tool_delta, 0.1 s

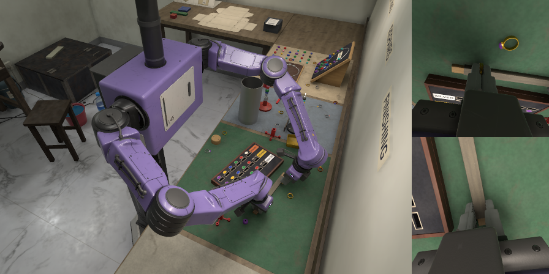R 190 914 542, 17 97 20, 77 0 -64, 19. L 312 898 655, -22 96 18, -65 -1 -76, 5. Base. Camera 930, -1 70 71, 100 1 0

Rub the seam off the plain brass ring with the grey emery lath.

R498501500500500501481 L502553501501495501495 B500500500
